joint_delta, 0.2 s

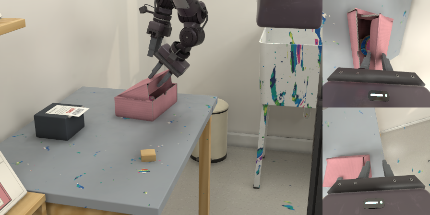R joints 87 45 -99 93 -65 -9 -39, 559 -190 161, 24 11 -97, -7 -99 -13, 36. L joints 96 1 -129 103 -55 -42 97, 482 -11 112, 63 -5 -77, 77 -6 64, 31. Torso joints 809. Base. Camera -66 1453 576, 32 -88 -34, -94 -34 -2

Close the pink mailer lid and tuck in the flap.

R500499500500500500501500 L433485483486482359525499 B500500500
